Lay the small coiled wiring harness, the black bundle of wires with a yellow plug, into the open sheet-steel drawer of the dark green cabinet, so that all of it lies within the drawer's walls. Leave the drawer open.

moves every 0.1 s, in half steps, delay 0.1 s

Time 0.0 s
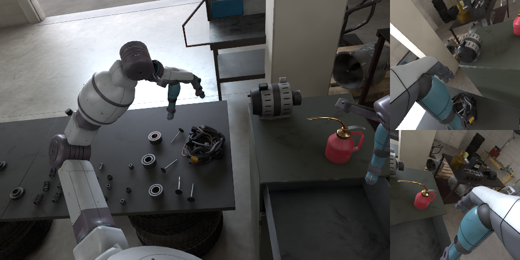C543 R587634353500600500572500569119t521486652i530630654m506630655e604639241 L470651442501600500429501430119t521514652i530370654m506370654e364670417

hold
L501502508500504500500
L501506520500508500500
L500516540500514500500
L499530561500518500500
L499546577500520500500
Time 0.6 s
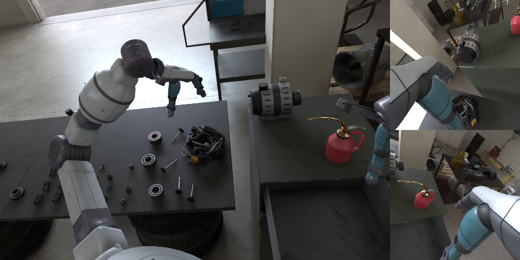C543 R588634352500600500572500569119t521486652i530630654m506630655e604639241 L471653447501600500424501435119t521514652i530370654m506370654e364671417

L499556585500518500500
L501564589500516500500
L503566587500514498500
L501570585500512498500
L499572585500510500500
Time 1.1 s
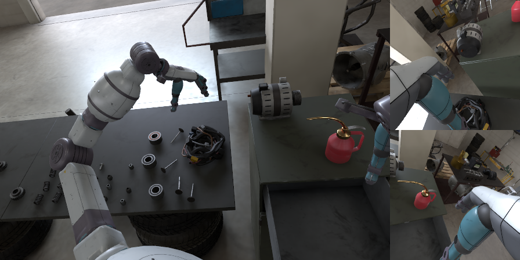C543 R587634353500600500572500569119t521486652i530630654m506630655e604639241 L471668469500600499415500447119t521514652i530370654m506370654e363677417

L499574585502508500500e504512503
L502574583502508500500e509506505
L502572581502508498500
L500574581502508500500
L500576579502508500500
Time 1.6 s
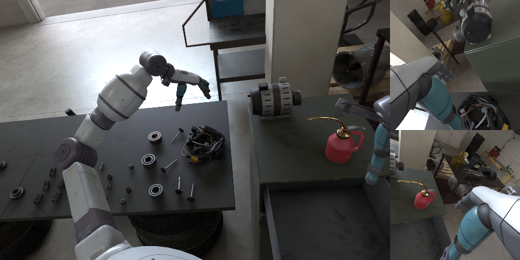C543 R587634353500600500572500569119t521486652i530630654m506630655e604639241 L471687491500600499411500455119t521514652i530370654m506370654e365680419

L502578579500508500500
L500578579500508498500
L501578577502508500500
L501580577502506500500e540512518
L503580575502508500500e544512517
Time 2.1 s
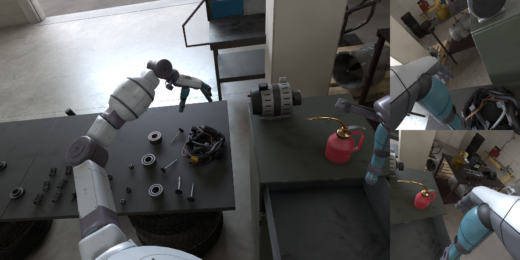C543 R587634353500600500572500569119t521486652i530630654m506630655e604639241 L471707511500600499408500461119t521514652i530370654m506370654e373684423

L501582573502508500500e548514517
L502584571502508500500
L503580563502506500500
L501574551502504500500
L501560535502504500500
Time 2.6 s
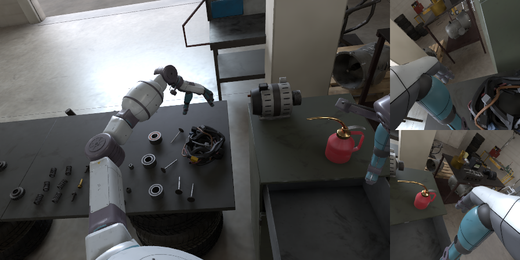C543 R588634353500600500572500569119t521486652i530630654m506630655e604639241 L471728528500600499405500467119t521514652i530370654m506370654e387688428

L501544520
L501526510
hold
hold
hold
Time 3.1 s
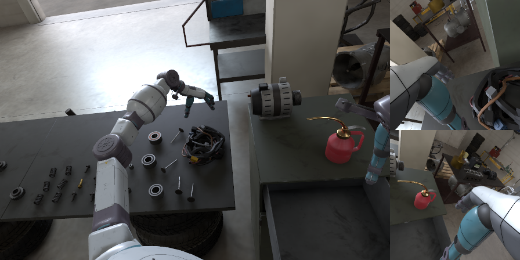C543 R587634353500600500572500569119t521486652i530630654m506630655e604639241 L471736533500600500405500469119t521514652i530370654m506370654e393692430

hold
L500514500
L500528500
L500546500
L500556500e495516495
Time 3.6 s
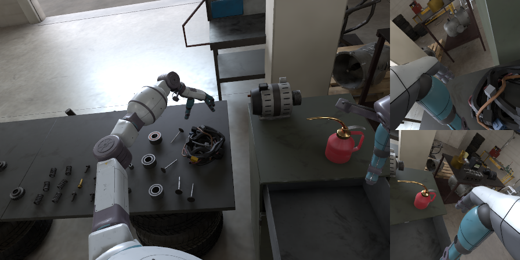C543 R587634352500600500572500569119t521486652i530630654m506630655e604639241 L471740532500600500405500469119t521514652i530370654m506370654e393693430

L500566498e493516495
L500566498500500498500
L498560500
L500546502
L500534500
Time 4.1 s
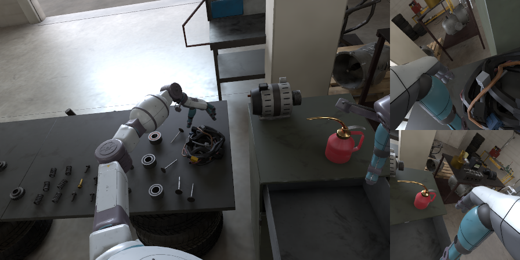C543 R588634353500600500572500569119t521486652i530630654m506630655e604639241 L471755532500600500405500469119t521514652i530370654m506370654e392698429

L500526498
L500514498
L500506500
hold
hold
hold
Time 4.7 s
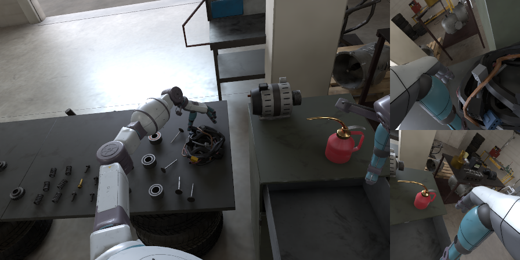C543 R587634353500600500572500569119t521486652i530630654m506630655e604639241 L471760532500600500405500469119t521514652i530370654m506370654e393700429

L502504500
L502508500
L500512500
L500510500
L500510500
L500512500
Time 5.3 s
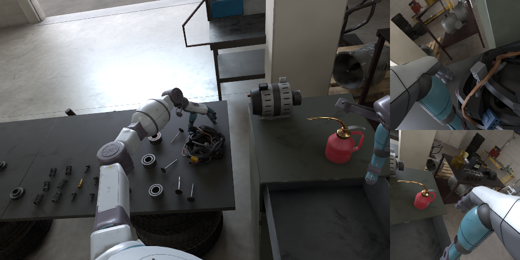C543 R587634353500600500572500569119t521486652i530630654m506630655e604639241 L471762532500600500405500469119t521514652i530370654m506370654e393701429

L500512500
L500500500
hold
hold
hold
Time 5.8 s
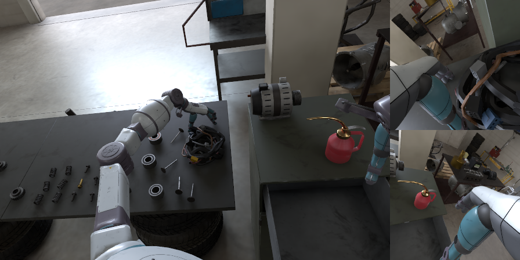C543 R587634353500600500572500569119t521486652i530630654m506630655e604639241 L471763533501600500405501469119t521514652i530370654m506370654e393702429

hold
hold
L503496494500494502500
L506492489500490502500
L511494479500490502500
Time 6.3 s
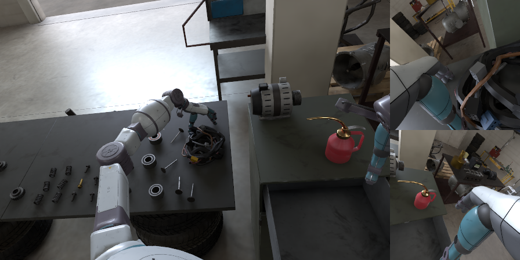C543 R587634353500600500572500569119t521486652i530630654m506630655e604639241 L472762532500600500406500466119t521514652i530370654m506370654e392701429

L517498470500492500500
L524500463
L526500459t503500500
L525500451t503500500
L529500442t504500500
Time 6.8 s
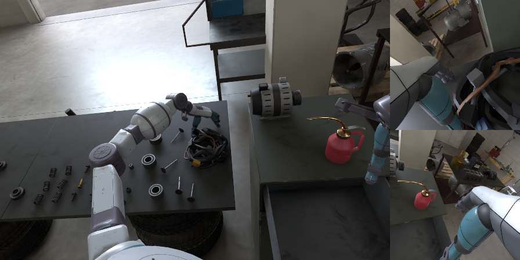C543 R587634353500600500572500569119t521486652i530630654m506630655e604639241 L476762524499600500407499462119t519514652i530370654m506370654e385700427

L526500435e463488488
L526500433t505500501
L522500435
L520500432498502500500
L514500433498500500500t504499500
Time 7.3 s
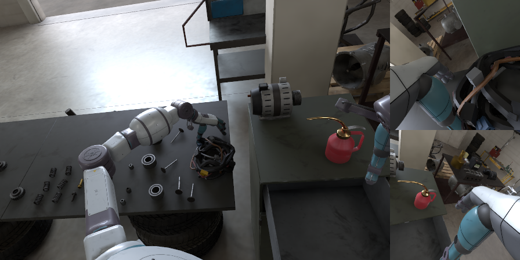C543 R587634353500600500572500569119t521486652i530630654m506630655e604639241 L483761508499600501407500463119t521514652i530370654m506370654e377698424

L512500431
L510500431
L510500431500498500500
L506500430498496500500
L504500430498494500500
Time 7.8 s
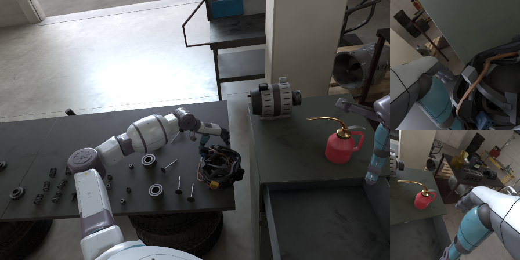C543 R587634353500600500572500569119t521486652i530630654m506630655e604639241 L486761490499600501407499462119t522513651i530370654m506370654e368697420

L502500430498494500500t502499500
L502500430500494500500t502498500
L500500431498494500500t502496501
L498500431498492500500t503495502
L496500429498492500500
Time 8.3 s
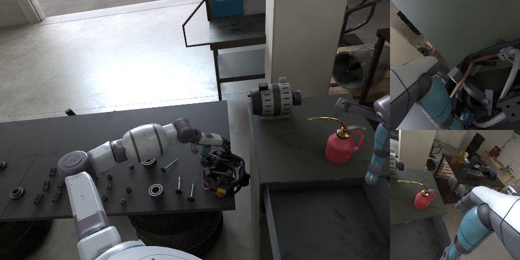C543 R587634353500600500572500569119t521486652i530630654m506630655e604639241 L486761473499600500410499457119t522512651i529368653m506370654e360696416

L495500428500492500500t502496501i501503501
L493500428500492500500
L492500430500492500500i502505502
L491500436498492500500
L492500444498494500500t500497501i502506503
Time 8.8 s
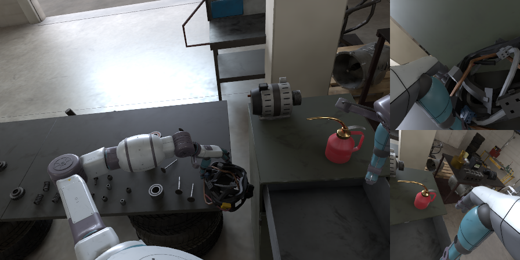C543 R587634353500600500572500569119t521486652i530630654m506630655e604639241 L485761455499600501413500450119t523510652i529367652m506370654e353694412

L494500459500496500500i501507503
L494500471500496500500i501507503
L496500485t500497500i501507503
Lt500498500i501508503
Li502508503
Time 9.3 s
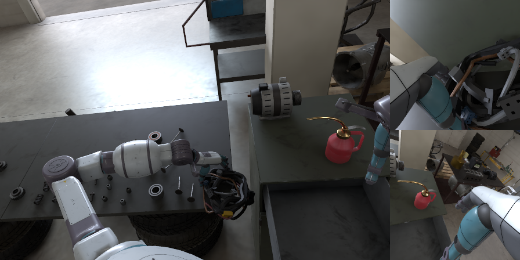C543 R587634353500600500572500569119t521486652i530630654m506630655e604639241 L483761447500600500416500446119t523510652i530369653m506370654e350693409

hold
Li501508502
hold
L500502500
hold
Lt499496501i500505502
hold
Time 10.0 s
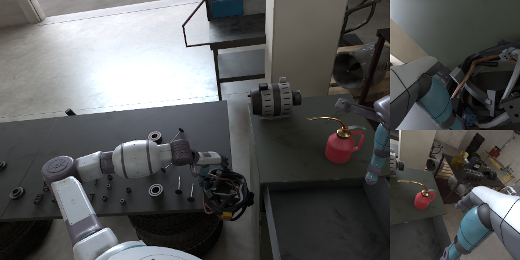C543 R587634352500600500572500569119t521486652i530630654m506630655e604639241 L483761447500600500415501447119t523512652i531372654m506370654e349693409

Lt499496500
Li499504501
Lt499497500
Li499503501
hold
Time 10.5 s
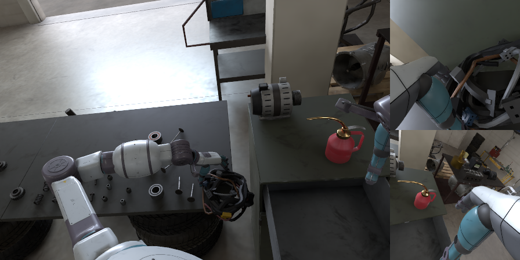C543 R587634353500600500572500569119t521486652i530630654m506630655e604639241 L483761447500600500415500447119t522511651i530372654m506370654e349693409

Li500502501
hold
Li500501500
Lt500497501
hold
Li500499500
Li500498499
Li500497499
Li500497499
Li500497499
Li500497499
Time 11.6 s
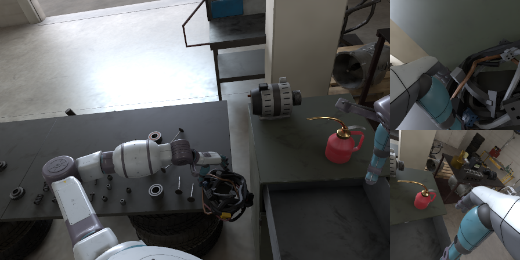C543 R587634352500600500572500569119t521486652i530630654m506630655e604639241 L483761447500600500415500447119t521512651i530372654m506370654e349693409

hold
Lt501498500
Li500501500
Li500501500
hold
Lt501499501
hold
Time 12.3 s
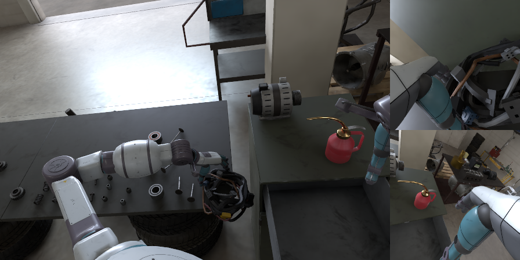C543 R587634353500600500572500569119t521486652i530630654m506630655e604639241 L483761447500600500415500447119t522510652i530371653m506370654e350693409

hold
Lt501499500
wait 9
Lt501500500
hold
L500500498500502500500
L503500496500504500500
L503500494500508500500
L503500490500514500500i500501501
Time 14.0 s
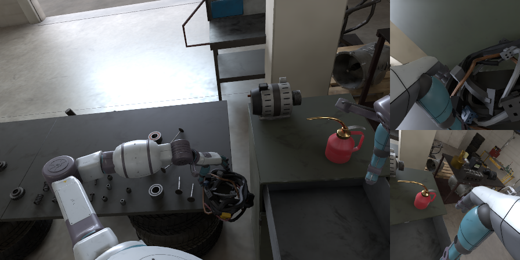C543 R587634353500600500572500569119t521486652i530630654m506630655e604639241 L484761447500600500414500448119t522509652i530370653m506370654e350693409

L502500484498518500500
L503500480498520500500t500503501i502502501
L504502476500520500500t499504500
L504502476500518500500t499503500
L503502478500516500500i503503501
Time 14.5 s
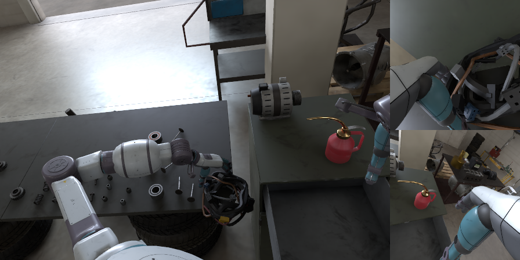C543 R587634353500600500572500569119t521486652i530630654m506630655e604639241 L484761443500600500408500462119t522512652i528368653m506370654e349693409

L502502484500512500500i503504501
L502502486498510500500
Li503503501
L500500498i503505502
L497500506i501505502
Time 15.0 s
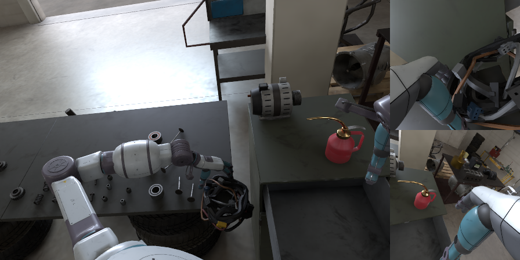C543 R587634353500600500572500569119t521486652i530630654m506630655e604639241 L485762440500600500405500469119t522514652i531371653m506370654e349693409

L497500510i501504501
Li500502500
Li499501500
Li498498500
Li498497500
